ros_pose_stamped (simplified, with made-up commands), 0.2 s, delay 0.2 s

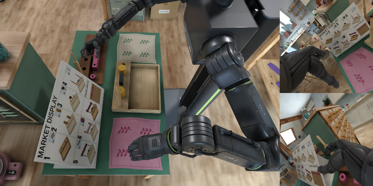R 585 -44 936, -1 99 -17, 100 1 0, 48, tips 12 9 105, 20 69 105, 5 70 105, -8 33 55, -18 32 50. L 344 453 1085, 0 0 -100, -100 0 0, 81, tips 13 10 103, 18 -89 104, 3 -90 105, -11 -90 102, -24 -88 86. Base. Camera 397 559 1644, -6 -47 -88, -100 6 4
right_pose: {position: {x: 0.5850, y: -0.0439, z: 0.9361}, orientation: {x: -0.538, y: -0.543, z: -0.454, w: 0.459}}
right_gripper: {position: 0.0482}
right_thumb: {thumb_x: 0.0123, thumb_y: 0.0089, thumb_z: 0.1048}
right_index: {index_x: 0.0197, index_y: 0.0694, index_z: 0.1055}
right_middle: {middle_x: 0.0051, middle_y: 0.0699, middle_z: 0.1053}
right_ring: {ring_x: -0.0081, ring_y: 0.0334, ring_z: 0.0553}
right_little: {little_x: -0.0180, little_y: 0.0324, little_z: 0.0495}
left_pose: {position: {x: 0.3437, y: 0.4529, z: 1.0851}, orientation: {x: 0.707, y: -0.707, z: 0.000, w: 0.001}}
left_gripper: {position: 0.0806}
left_thumb: {thumb_x: 0.0126, thumb_y: 0.0104, thumb_z: 0.1033}
left_index: {index_x: 0.0177, index_y: -0.0891, index_z: 0.1042}
left_middle: {middle_x: 0.0034, middle_y: -0.0895, middle_z: 0.1052}
left_ring: {ring_x: -0.0105, ring_y: -0.0901, ring_z: 0.1021}
left_little: {little_x: -0.0237, little_y: -0.0879, little_z: 0.0857}
base: {forward: 0.0000, left: 0.0000, turn_left: 0.000}

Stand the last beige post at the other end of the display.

right_pose: {position: {x: 0.6593, y: -0.0539, z: 0.9254}, orientation: {x: -0.535, y: -0.551, z: -0.448, w: 0.458}}
right_gripper: {position: 0.0483}
right_thumb: {thumb_x: 0.0123, thumb_y: 0.0088, thumb_z: 0.1039}
right_index: {index_x: 0.0198, index_y: 0.0693, index_z: 0.1046}
right_middle: {middle_x: 0.0050, middle_y: 0.0702, middle_z: 0.1051}
right_ring: {ring_x: -0.0082, ring_y: 0.0334, ring_z: 0.0548}
right_little: {little_x: -0.0179, little_y: 0.0324, little_z: 0.0495}
left_pose: {position: {x: 0.3439, y: 0.4533, z: 1.0849}, orientation: {x: 0.707, y: -0.707, z: 0.001, w: 0.002}}
